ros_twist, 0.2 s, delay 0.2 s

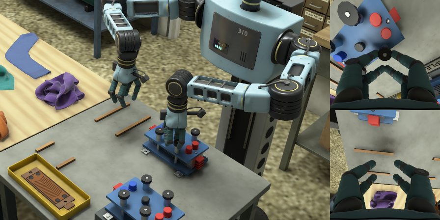R 432 -188 145, 0 0 -100, 99 12 0, 38, tips 18 -27 131, 19 27 131, -19 27 131, -19 -27 131. L 446 50 108, 0 0 -100, 63 77 0, 21, tips 18 18 130, 19 -19 131, -19 -5 126, -19 5 126. Base. Camera 1441 819 1125, -63 -52 -58, -68 73 9

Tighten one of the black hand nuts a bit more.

right_twist: {linear: {x: 0.000, y: 0.000, z: 0.000}, angular: {x: 0.00, y: 0.00, z: 0.00}}
right_gripper: {position: 0.038}
right_thumb: {thumb_x: 0.000, thumb_y: 0.000, thumb_z: 0.000}
right_index: {index_x: 0.000, index_y: 0.000, index_z: 0.000}
right_middle: {middle_x: 0.000, middle_y: 0.000, middle_z: 0.000}
right_ring: {ring_x: 0.000, ring_y: 0.000, ring_z: 0.000}
left_twist: {linear: {x: -0.039, y: 0.000, z: 0.000}, angular: {x: 0.00, y: 0.00, z: -2.08}}
left_gripper: {position: 0.006}
left_thumb: {thumb_x: 0.000, thumb_y: 0.000, thumb_z: 0.000}
left_index: {index_x: 0.000, index_y: 0.000, index_z: 0.000}
left_middle: {middle_x: 0.000, middle_y: -0.005, middle_z: 0.006}
left_ring: {ring_x: 0.000, ring_y: 0.005, ring_z: 0.003}
cmd_vel: {linear: {x: 0.000, y: 0.000}, angular: {z: 0.00}}
